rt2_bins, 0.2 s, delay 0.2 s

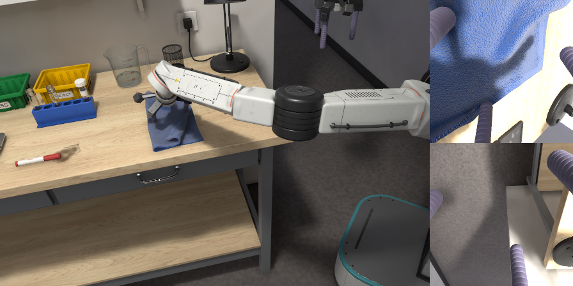R 434 23 1111, 0 0 -100, 0 100 0, 116. L 854 391 941, 51 -40 -76, 66 -39 64, 116. Camera 97 1112 1605, 48 -61 -64, -83 -56 -9

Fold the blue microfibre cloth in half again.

0 128 128 128 128 128 128 0 128 127 132 129 128 128 0
